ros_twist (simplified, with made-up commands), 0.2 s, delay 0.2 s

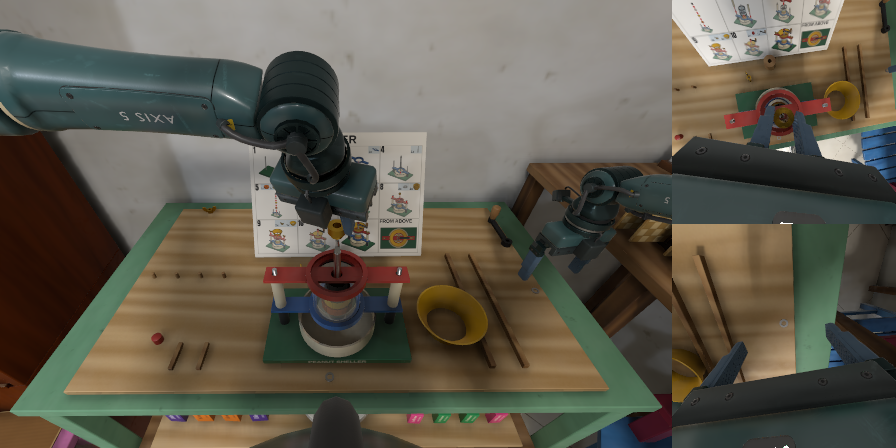R 520 -451 84, 0 0 -100, 16 -99 0, 110. L 435 -1 284, 40 -14 -91, -36 -93 -1, 27. Base. Head 0 40. Camera 114 0 550, 77 0 -64, 0 -100 0

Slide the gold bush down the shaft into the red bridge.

right_twist: {linear: {x: 0.000, y: 0.000, z: 0.000}, angular: {x: 0.00, y: 0.00, z: 0.00}}
right_gripper: {position: 0.110}
left_twist: {linear: {x: -0.002, y: 0.000, z: -0.062}, angular: {x: 0.00, y: 0.00, z: 0.00}}
left_gripper: {position: 0.023}
cmd_vel: {linear: {x: 0.000, y: 0.000}, angular: {z: 0.00}}
head: {pan: 0.00, tilt: 0.00}
